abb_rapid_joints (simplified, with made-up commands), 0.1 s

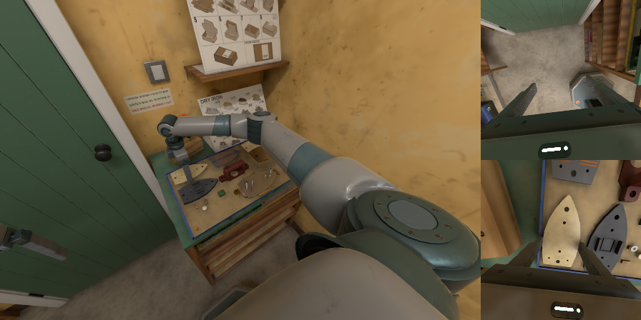R joints 76 22 -84 77 77 -87 -35, 696 -117 35, 1 0 -100, -100 2 -1, 93. L joints 74 63 -71 122 86 -98 57, 496 345 142, 0 0 -100, 0 -100 0, 128. Torso joints 734. Base. Head -34 44. Camera 123 -45 622, 59 -40 -70, -56 -83 0
T_ROB_R: MoveAbsJ [76.3,22.4,-84.0,77.1,77.1,-87.4,-34.7], v10, fine, tool0;
T_ROB_R: g_MoveTo 92.9;
T_ROB_L: MoveAbsJ [74.2,63.3,-71.1,122.1,86.5,-97.7,57.4], v10, fine, tool0;
T_ROB_L: g_MoveTo 128.0;
Set_torso [733.7];
Set_base [0.0,0.0,0.0];
Set_head [-34.2,44.3];

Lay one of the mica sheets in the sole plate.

T_ROB_R: MoveAbsJ [76.7,22.5,-84.0,77.5,77.5,-87.8,-34.5], v20, fine, tool0;
T_ROB_R: g_MoveTo 88.0;
T_ROB_L: MoveAbsJ [74.3,63.3,-71.1,122.1,86.5,-97.7,57.4], v10, fine, tool0;
Set_base [0.0,0.1,0.0];
